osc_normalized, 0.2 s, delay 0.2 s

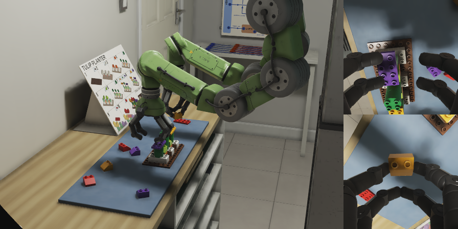R 448 -206 108, 0 0 -100, 76 65 0, 25, tips 18 -19 146, 18 22 146, -18 5 141, -18 -6 142. L 454 64 100, 0 0 -100, 99 -12 0, 42, tips 19 29 130, 18 -29 130, -18 -29 130, -18 29 130. Base. Camera -14 1462 724, 26 -90 -34, -96 -28 1

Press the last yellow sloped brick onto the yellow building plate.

[-0.027, 0.221, 0.017, 0.003, -0.005, -0.327, 0.84, 0.000, 0.000, 0.000, 0.000, 0.000, 0.000, 0.000, 0.000, 0.000, 0.000, 0.000, 0.000, 0.205, 0.120, -0.088, 0.000, 0.005, -0.290, 0.32, 0.000, 0.000, 0.000, 0.000, 0.000, 0.000, 0.000, 0.000, 0.000, 0.000, 0.000, 0.000, 0.000, 0.000, 0.000]
